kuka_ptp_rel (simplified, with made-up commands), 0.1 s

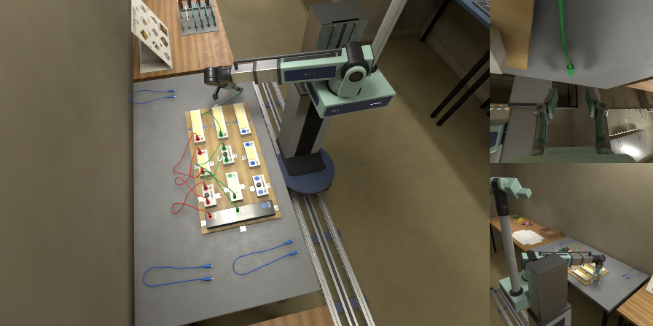R joints 107 79 86 86 -33 -109 -50, -213 -456 63, -35 60 -72, -86 -50 0, 49. Torso joints 705. Base. Camera 881 -663 1096, -50 12 -86, 22 98 0

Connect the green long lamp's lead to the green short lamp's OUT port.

PTP_REL {A1 0.00, A2 -0.52, A3 0.8, A4 0.8, A5 0.11, A6 0.35, A7 0.28}
GRIP(26.9)
